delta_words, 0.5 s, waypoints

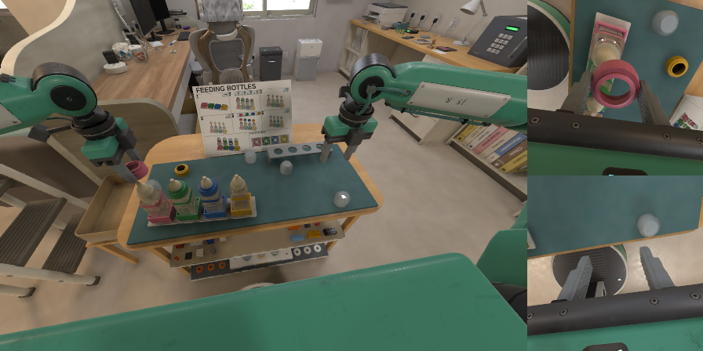R 205 348 365, 0 100 1, 99 0 16, 61. L -343 346 314, 0 100 1, -19 -1 98, 55. Base. Camera 1287, 0 76 65, 100 0 0

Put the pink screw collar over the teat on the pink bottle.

R right 0 L left 1 down 8 near 16 tipnear 1 ccw 2 close 4 B500500500
